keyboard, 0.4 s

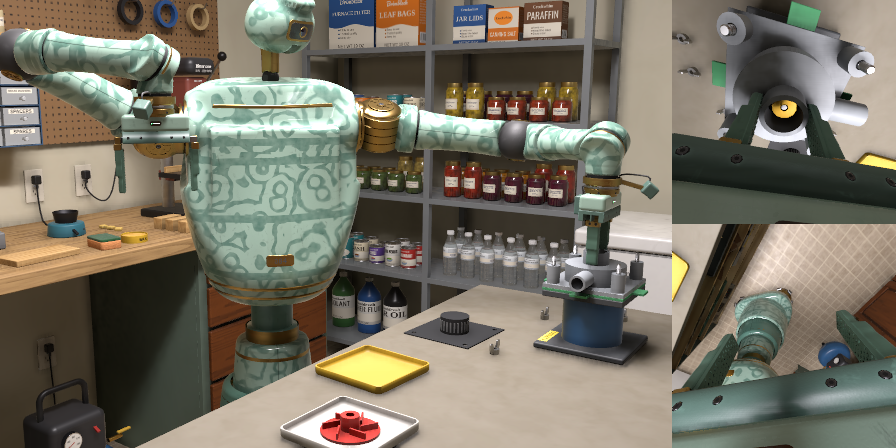R -309 161 1294, 0 100 0, -98 0 -22, 110. L 497 314 1399, -1 100 1, -58 0 -81, 48. Base. Camera 493, 0 18 98, 100 0 0

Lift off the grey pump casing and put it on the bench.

L> a1 r10 x12
